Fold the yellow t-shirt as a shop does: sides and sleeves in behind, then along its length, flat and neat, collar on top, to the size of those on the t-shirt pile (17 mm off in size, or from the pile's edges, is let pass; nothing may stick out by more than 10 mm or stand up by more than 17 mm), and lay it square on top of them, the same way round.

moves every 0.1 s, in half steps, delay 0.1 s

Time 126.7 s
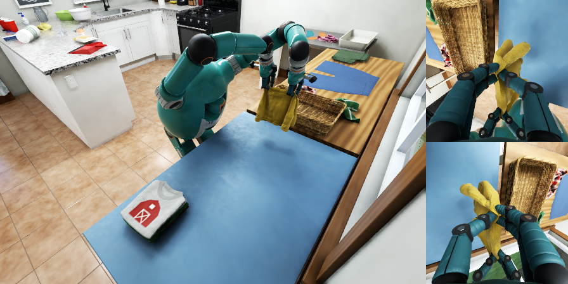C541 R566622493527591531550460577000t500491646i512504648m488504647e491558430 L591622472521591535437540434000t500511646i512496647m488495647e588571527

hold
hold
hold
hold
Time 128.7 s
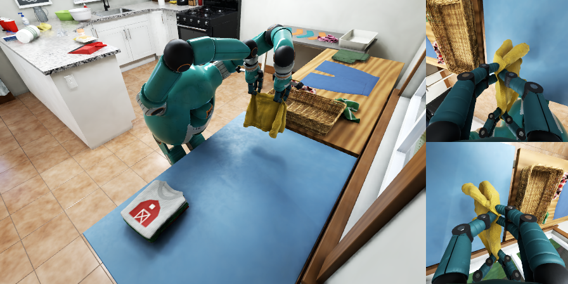C541 R548622479527591531550460577000t500491646i512504648m488504647e474558417 L572622458521591535437540434000t500511646i512496647m488495647e571571514

B494468500
B494467500
B493465500
B493463500
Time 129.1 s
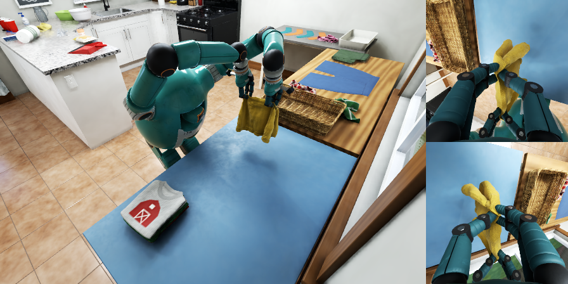C541 R536622470527591531550460577000t500491646i512504648m488504647e463558409 L561622449521591535437540434000t500511646i512496647m488495647e560571505

B493462499
L498498499 B493462499
B493461500
B493461500
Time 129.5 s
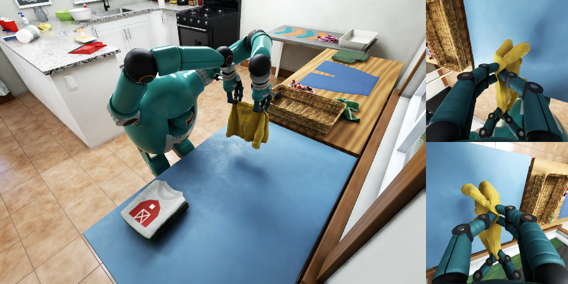C541 R523622460527591531550460577000t500491646i512504648m488504647e450558399 L548622439521591535437540434000t500511646i512496647m488495647e547571495

B492460500
B492460500
B492459500
B492459500
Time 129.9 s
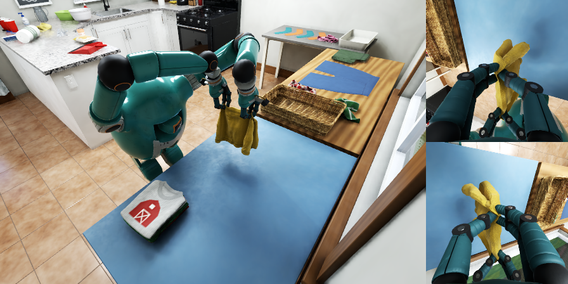C541 R509622449527591531550460577000t500491646i512504648m488504647e436558388 L534622429521591535437540434000t500511646i512496647m488495647e533571485

B492459500
B493460500
B493460500
R500500500 B493460500
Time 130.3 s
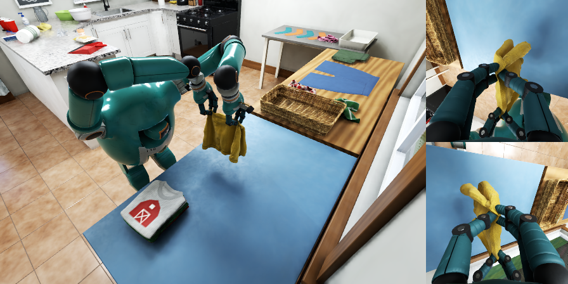C541 R495622439527591531550460577000t500491646i512504648m488504647e421558377 L520622418521591535437540434000t500511646i512496647m488495647e519571474

B492461500
B493462500
B493463500
B493464500
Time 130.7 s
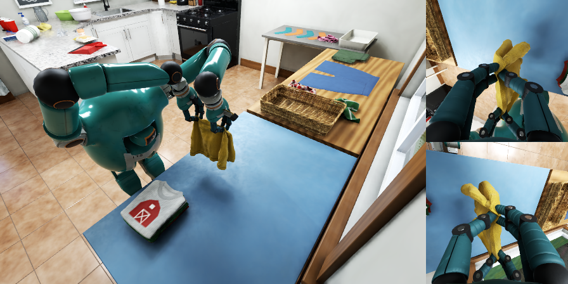C541 R481621428527591531550460577000t500491646i512504648m488504647e408558367 L506622407521591535437540434000t500511646i512496647m488495647e505571464

B493465500
B494466499
B494468499
B494470500
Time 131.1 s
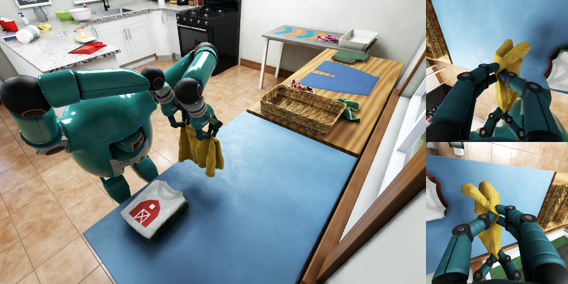C541 R469621419527591531550460576000t500491646i512504648m488504647e395558357 L494622398521591535436540434000t500511646i512496647m488495647e493571454

B495471500
B495473500
B495475500
B495477500
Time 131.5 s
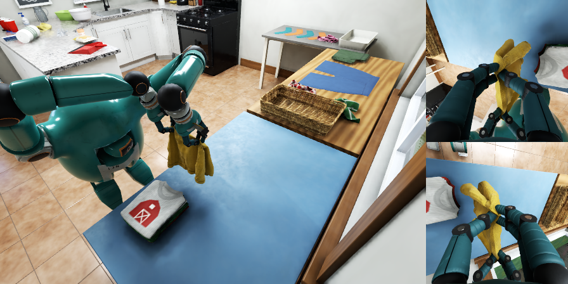C541 R459622411527591531550460576000t500491646i512504648m488504647e385558350 L484622390521591535436540434000t500511646i512496647m488495647e483571446

B496479500
B497481500
B497483500
B497485500
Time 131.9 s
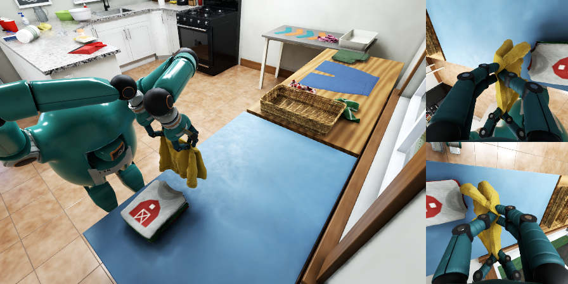C541 R452622406527591531550460576000t500491646i512504648m488504647e378558344 L477622385521591535436540434000t500511646i512496647m488495647e475571441

B498487500
B498490500
B498493500
B499495500
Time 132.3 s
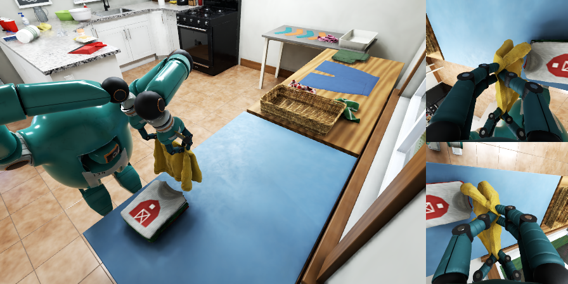C541 R447622403527591531550459576000t500491646i512504648m488504647e372558340 L472622382521591535436540434000t500511646i512496647m488495647e470571437

hold
hold
hold
hold
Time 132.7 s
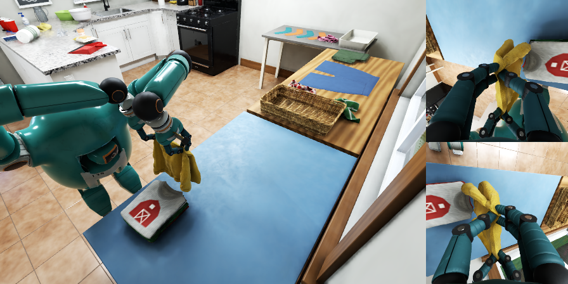C541 R447622402527591531550460576000t500491646i512504648m488504647e372558340 L472622381521591535436540434000t500511646i512496647m488495647e470571436

hold
hold
hold
hold
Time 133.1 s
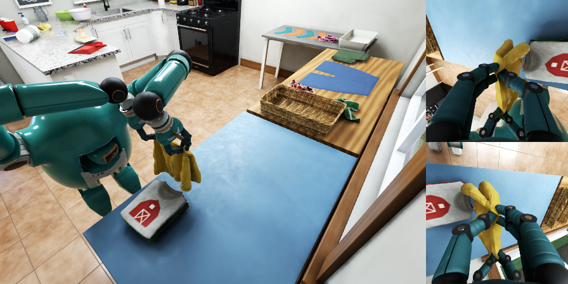C541 R447622402527591531550460576000t500491646i512504648m488504647e372558340 L472622381521591535436540434000t500511646i512496647m488495647e470571436

hold
hold
hold
hold
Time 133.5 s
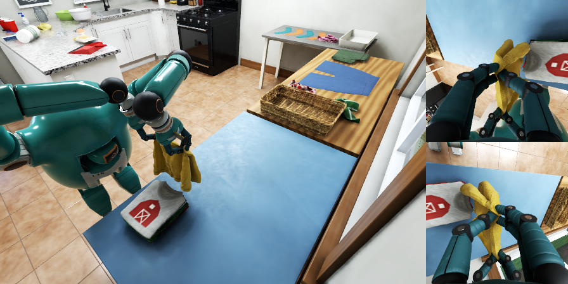C541 R447622402527591531550460576000t500491646i512504648m488504647e372558340 L472622382521591535436540434000t500511646i512496647m488495647e470571436

hold
hold
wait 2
R502500507 L502502507
R505502514 L505504514
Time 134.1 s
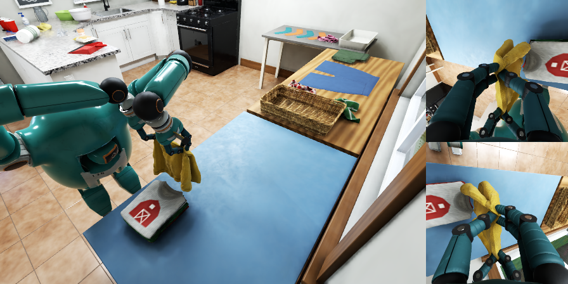C541 R447622402527591531550460577000t500491646i512504648m488504647e372558340 L472622382521591535436540434000t500511646i512496647m488495647e470571436

R507504518 L507506518
R507506518500498500500 L505508516
R507506518 L506508515
R506508515 L507510513
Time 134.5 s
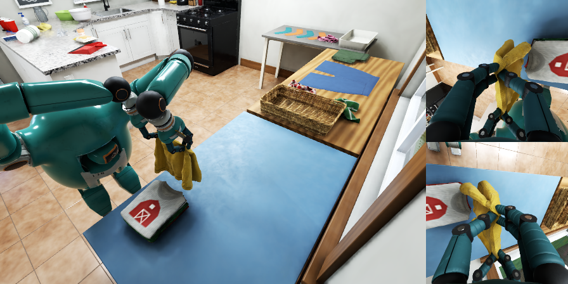C541 R448622406527591531550460577000t500491646i512504648m488504647e374558342 L473623385521591535437540434000t500511646i512496647m488495647e471572440

R505510514 L507512513500498500500
R506512509 L506512512
R504514508501500498500 L504514508
R505518506 L505518506501500498500
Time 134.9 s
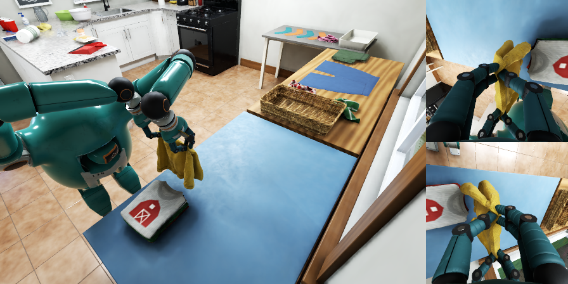C541 R450624409526591531549460577000t500491646i512504648m488504647e376558344 L474626388521591535437540433000t500511646i512496647m488495647e473573442

R504522505 L505522506
R504526505 L504524505
R502526504501500498500 L502524504
R500524503 L500524503503500500500
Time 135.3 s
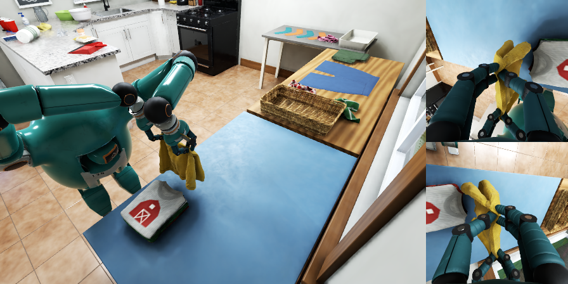C541 R451630410527591531549459577000t500491646i512504648m488504647e378560345 L475631389521591535438541433000t500511646i512496647m488495647e474575443

R497524498503500500500 L500524500
R493524492503500500500 L496524495501500498500
R493522487 L493524490501500498500
R488518486501500498500 L489520484
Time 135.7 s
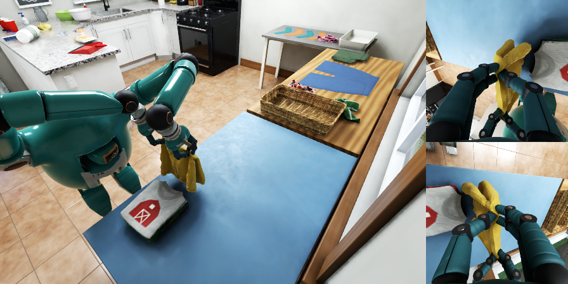C541 R450635409528590533549457576000t500491646i512504648m488504647e378561343 L475636389522590537438542434000t500511646i512496647m488495647e475577441

R486510482502500497500 L489514481501502498500e491498476
R485506481 L487506480501502498500
R485502481 L485502481501500498500
R485502481503500500500 L485502481501500498500
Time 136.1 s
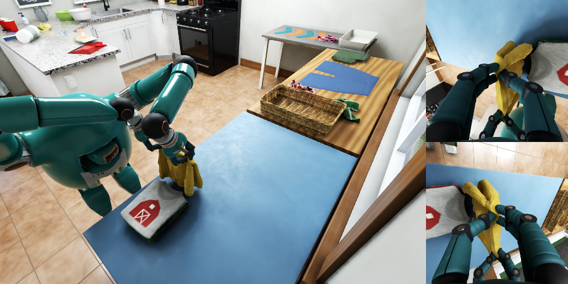C541 R447637406529589534548456576000t500491646i512504648m488504647e376561340 L473639385523590538438543435000t500511646i512496647m488495647e474577437

R484502478 L486502479503500500500
R483502477 L484502475503500500500
R484500478501500498500 L484502475501500498500
R483502479 L484502478501500498500
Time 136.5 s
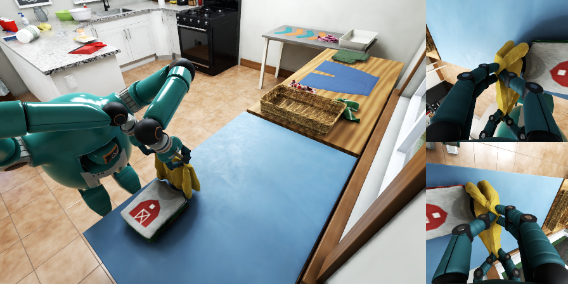C541 R444637401529589535548455575000t500491646i512504648m488504647e372561335 L469639381523589539438545435000t500511646i512496647m488495647e472577431

R483504479503500500500 L486502479501500498500
R485504481 L486502479501500498500
R486504482501500498500 L487504480501500498500e483494477
R486506482501500498500 L486506482e480490477
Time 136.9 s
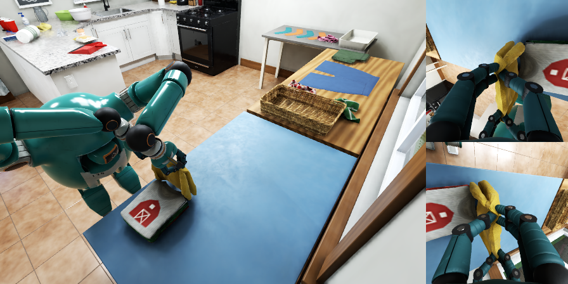C541 R441638397530588536547453575000t500491646i512504648m488504647e368562330 L466640376524588540439546436000t500511646i512496647m488495647e469578426

R486506482 L486504482501500498500e480490477
R486506482 L488506483e483494479
R488506483501500498500 L488506483e484498478
R487508485 L489508484503500500500
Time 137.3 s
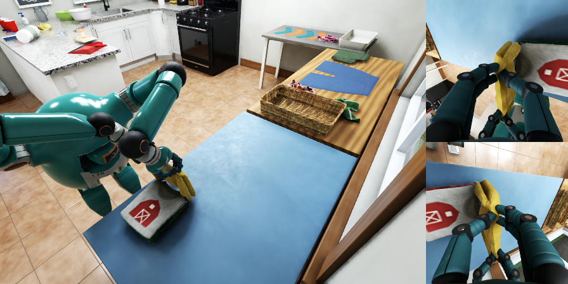C541 R438639393531588537547452574000t500491646i512504648m488504647e365562327 L463641372525588541439547436000t500511646i512496647m488495647e465576421

R488506486 L489506484
R488508486502500501500 L491506486
R490506487 L491506486
R490506487501500498500 L491508486501500498500
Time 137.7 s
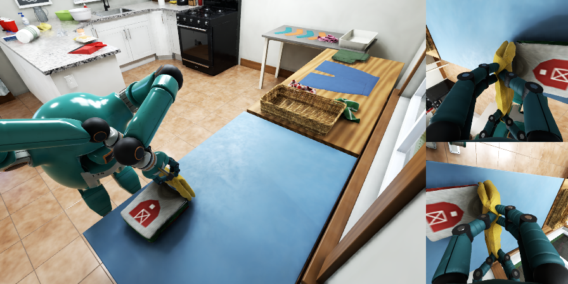C541 R436641389531587538546451574000t500491646i512504648m488504647e362563324 L461642369526587542439548437000t500511646i512496647m488495647e463577417

R491506488501500498500 L493506487
R492506491 L493506490
R495504494
hold
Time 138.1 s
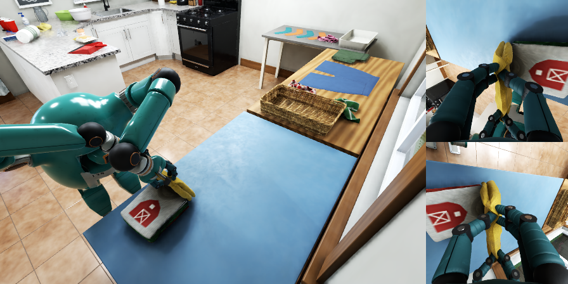C541 R434642387532587538546450574000t500491646i512504648m488504647e360564322 L459644366526587543440549437000t500511646i512496647m488495647e461578414

L500500500
hold
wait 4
R496504495 L498504493
R492508491503500500500 L494506488501500498500
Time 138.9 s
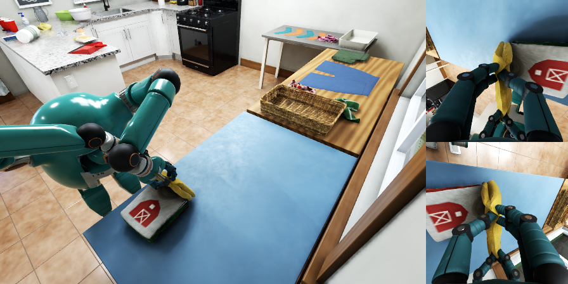C541 R434642386532587538546451574000t500491646i512504648m488504647e360564321 L459644366526587543440549437000t500511646i512496647m488495647e461578414

R488510486 L489510484
R488512486501500498500 L489510484501500498500
R488512486501500498500 L489512484501500498500
R487514485 L489512484501500498500
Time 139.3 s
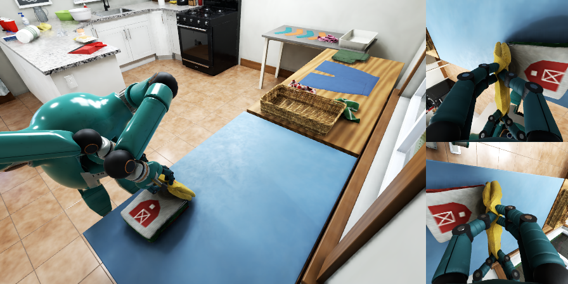C541 R431645383533586539546449573000t500491646i512504648m488504647e357565319 L457646363527586543440550438000t500511646i512496647m488495647e459580410

R486514482503500500500 L488514483503500500500
R486514482504500498500 L488514483504500498500
R486516482 L487516480
R486516482501502498500 L487516480501500498500
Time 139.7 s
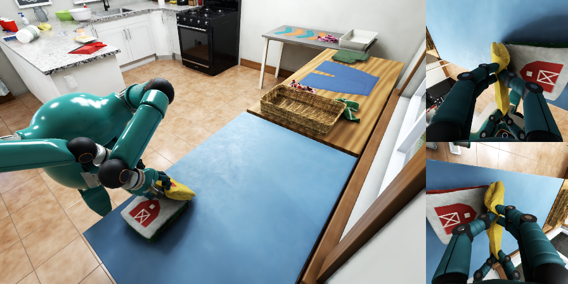C541 R429648379533585541545447572000t500491646i512504648m488504647e354568315 L454649360528585545441552439000t500511646i512496647m488495647e456582405

R483518482501502498500 L487516480501500498500
R485518481504500498500 L487518480502500497500
R485520481 L487520480e469504474
R485522481504500498500 L487520480504500498500e464502475
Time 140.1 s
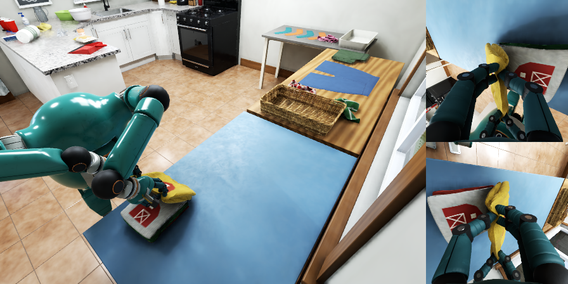C541 R426652375535584543545445571000t500491646i512504648m488504647e350570312 L451653355529584547442554439000t500511646i512496647m488495647e453586400

R485522481 L486518479e469510474
R485522481502500497500 L486520482502500497500
R486522482502500497500 L487520480502500497500
R485524483504500498500 L487524480504500498500
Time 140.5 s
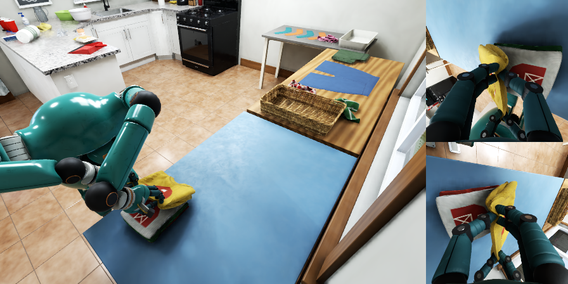C541 R423656371537582544543443570000t500491646i512504648m488504647e347574308 L448657351530582549443556440000t500511646i512496647m488495647e446588395

R485522483 L487522480
R486522482503500500500 L489522481502502497500
R487522485504500498500 L489522484502502497500
R485524483 L488522483502500497500
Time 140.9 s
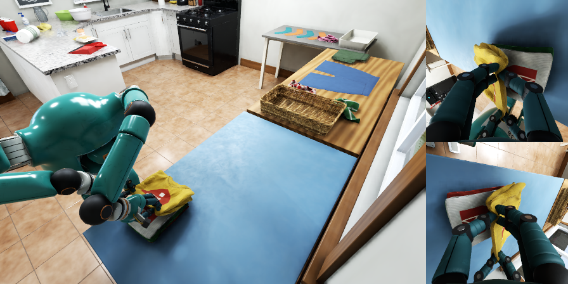C541 R420661367537581546543441569000t500491646i512504648m488504647e343578304 L445662347532580550443559442000t500511646i512496647m488495647e442594390

R487522485504500498500 L489520481504500498500
R487522485504500498500 L491520483504500498500
R488522486504500498500 L492520484502500497500
R488520486 L491520486502500497500
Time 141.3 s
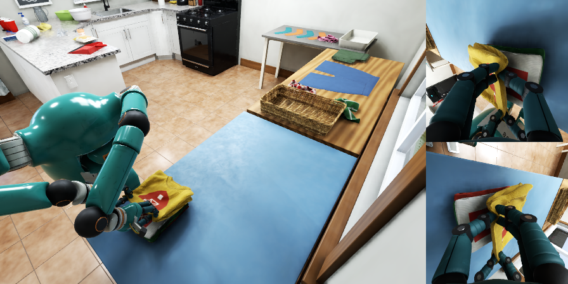C541 R418666364539579548541438567000t500491646i512504648m488504647e340583301 L443667344533579552444561444000t500511646i512496647m488495647e437600386

R487520487503500500500 L491520486502500497500
R489520489502500497500 L493518487502500497500
R490520490502500497500 L493518487504500498500
R490518490503500500500 L494516488
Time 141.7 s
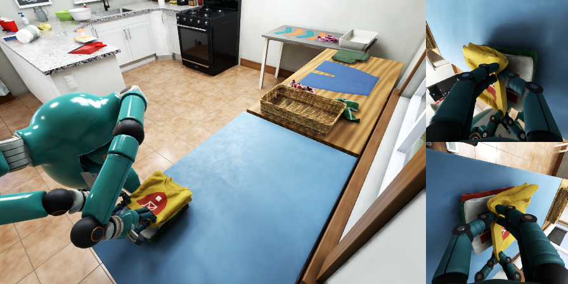C541 R415670361540577550540436566000t500491646i512504648m488504647e336587299 L441671341534577554445563445000t500511645i512496647m488495647e431607382

R493516490503500500500i500479488 L496516489501500498500
R493514492 L496514492501500498500
R495508496 L496508495501500498500
hold
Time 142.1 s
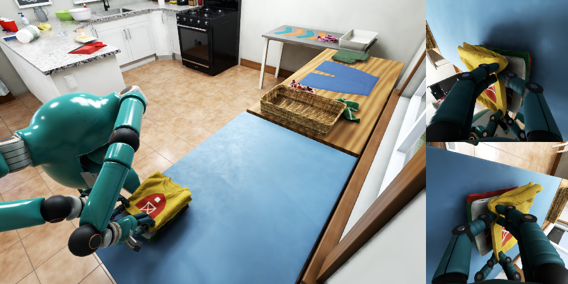C541 R414673359541576551540435565000t500491646i512504648m488504647e334591297 L439674339535576555446564446000t500511645i512496647m488495647e426613380

hold
hold
R497502498 L500502497
R495504496 L499504494
R495506496 L498504493
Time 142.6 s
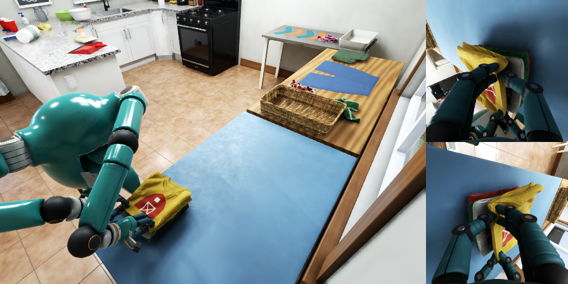C541 R414674358541576551540435565000t500491646i512504648m488504647e333591297 L439675339535575555446565446000t500511645i512496647m488495647e424615380

R494506495 L498504493
R494506495 L498506493497500500500
R492506494499500502500 L496506492
R493508492 L496506492
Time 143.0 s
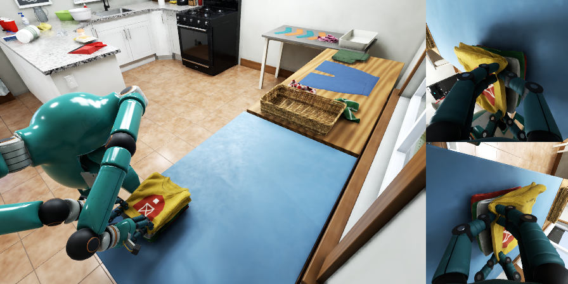C541 R413675357541576550540435565000t500491646i512504648m488504647e332592297 L438676337535576555446564445000t500511645i512496647m488495647e422618379

R492508494499500502500 L495506494
R492506494498500503500 L496504492499500502500
R492506494 L496504492498500503500
R493506492498500503500 L496504492496500502500
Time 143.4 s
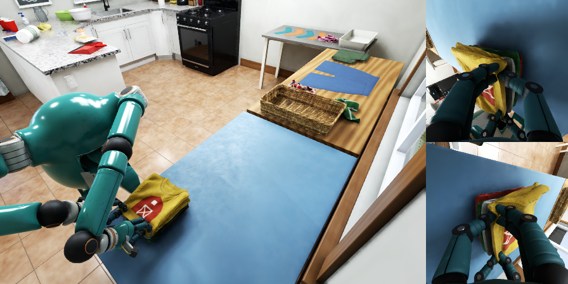C541 R412676356540577549540437566000t500491646i512504648m488504647e331592297 L437677336534577554445563445000t500511645i512496647m488495647e417623379

R493506492498500503500 L496504492
R493506492498500503500 L496504492496502502500
R492506494498500503500 L495504494
R494504495
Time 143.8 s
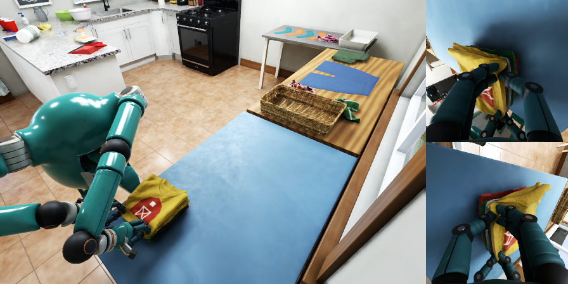C541 R411677354540578549541438567000t500491646i512505648m488504647e331592297 L436677335533578552444561444000t500511646i512496647m488495647e416624378

hold
hold
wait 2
R497504498498500503500t500525485 L498502496499500502500
R497504498496500505500t500519489i500485491m500486492 L496502495495500504500t500480490i500514492m500514492
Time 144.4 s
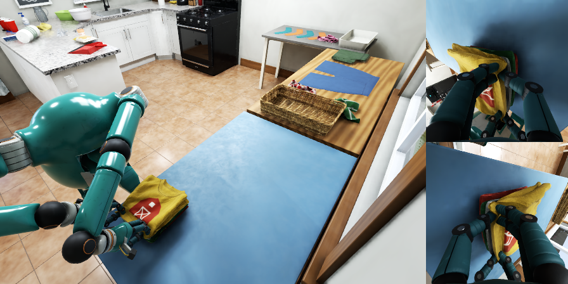C541 R410677354539578548541438567000t500491646i512505648m488504647e330592297 L436678335533579552444561444000t500511646i512496647m488495647e416623378

R495504496492500507500t500503496i500501496m500502497 L496502495492500507500t500496496i500498497m500498497
R496504495490500510500t500488500i500515499m500516500 L498500496490500507500t500510499i500484499m500485499
R496502495486500512500t500485500i500517499m500518500 L498502496487500510500t500514500i500481500m500482500
R496498495484500511500t500484501i500518501m500518501 L496498495484500511500t500516501i500481500m500482501
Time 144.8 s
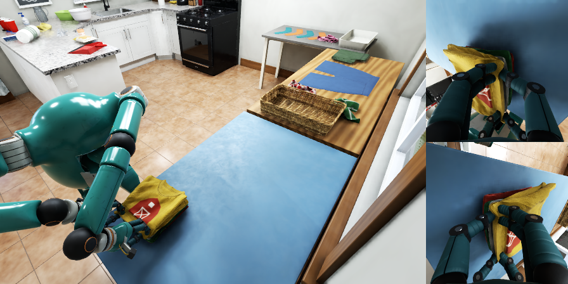C541 R410677353535583544544444570009t500486645i512512646m488512646e332589298 L435678334530583547442556440008t500514644i512489646m488488646e422617379

R496496495484500511500t500491500i500511500m500510500 L494496495483500512500t500509501i500490500m500491501
R496498492484500511500t500498500i500503500m500503500 L492496494485500513500t500502500i500497500m500498500
R496498489484500511500i500499500m500499500 L492498491485500513500t500499500
R494498488486500512500 L492498491484500511500
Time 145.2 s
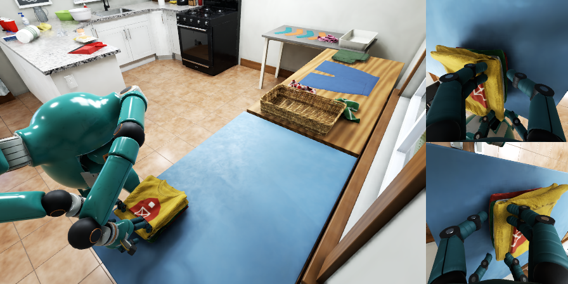C541 R408677352529590533548457576033t500475645i512525646m488524646e337583301 L433678332523590538438543435032t500525645i512476646m488476647e431609382

R496498492 Li500501500
R498498499496500502500 L498500499
hold
R500500500500500500500
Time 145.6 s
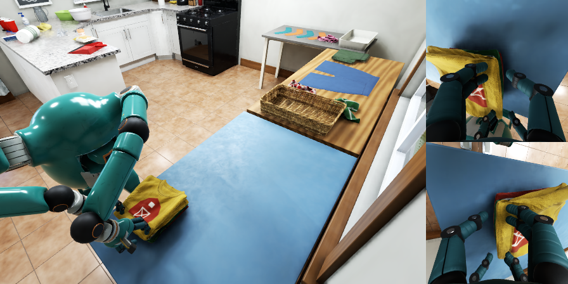C541 R408677350525593528550463579030t500476645i512523646m488523647e340580303 L432677331520592533436537432031t500525645i512476646m488477647e435606384

hold
hold
R497494498497496500500t500495500i500505500m500505500 L498492496499502504500t500505500i500496500m500495500
R495486494496492499500t500488500i500512500m500512500e484502498 L495484494498506506500t500512500i500488500m500488500
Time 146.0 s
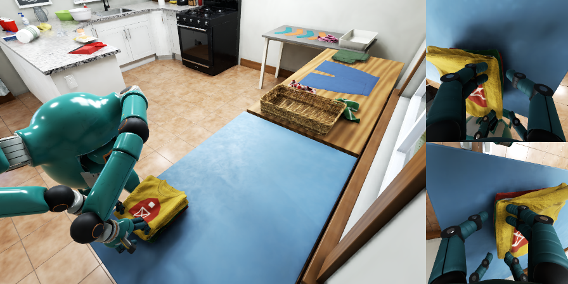C541 R408677350525593528550463579030t500476645i512523646m488523647e340580303 L432677331519593533436537433031t500525645i512476646m488477647e435606384

R495480494494492498500m500512500e478504496 L495480494498508506500
R495480494493492500500e482504497 L495480494500510507500
R496480495493490500500 L496478495500510507500
R498482496491488498500 L498480496498510509500
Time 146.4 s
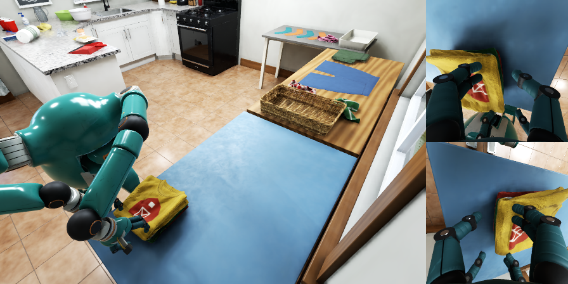C541 R406673349523594525544467583053t500464645i512534646m488534647e336580302 L431673329516594530430533436053t500536645i512465647m488466647e435604384

R498484499488486499500 L500482497498512509500
R500484500488484499500e503496502 L503484500499514512500
R502484504486480499500e508504499 L505486504498518516500
R504486511481476498500 L510486507497524518500
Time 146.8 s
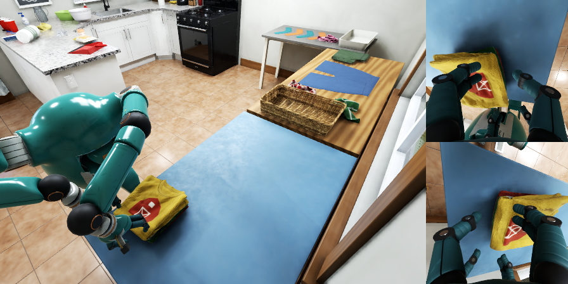C541 R406669348522595520534473590054t500464645i512535646m488535647e335579303 L431669329512595528422526443054t500536645i512465646m488465647e437602386

R508488519480474497500 L516488512495526519500
R512486524480472497500 L522486514496526522500
R512486530478472499500 L527488518496526522500
R514488534478470499500 L530488520497528520500
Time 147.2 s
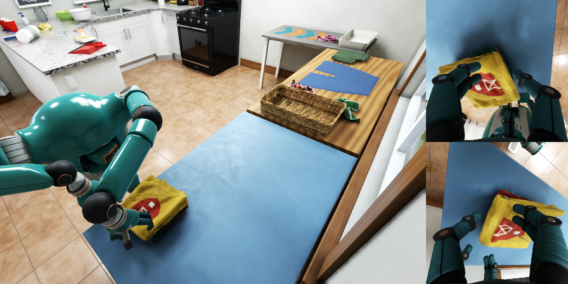C541 R408666352521597510515487598054t500464645i512535646m488535647e341576305 L435666331502597523410512459054t500536645i512465646m488465647e446599390

R515488537477470497500 L533490523497528520500
R516490538478470496500e552486527 L535492524497528523500
R518492539478470496500e553492526 L535494527497528523500
R518496539478472499500 L533496526496528522500
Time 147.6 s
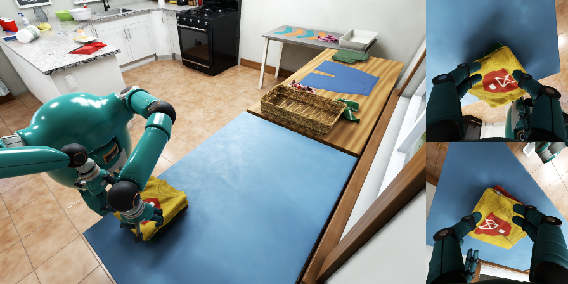C541 R411664360522597498492504600054t500464645i512535646m488535647e352570312 L441664336491597521402496479054t500536645i512465646m488465647e457599397

R516496538478472499500e558490537 L532498524496528522500
R516498538480472497500e552500530 L529498525497528520500
R516502535480472497500e551500532 L529502525497526520500
R514504534480472497500e553504533 L529504525497524520500
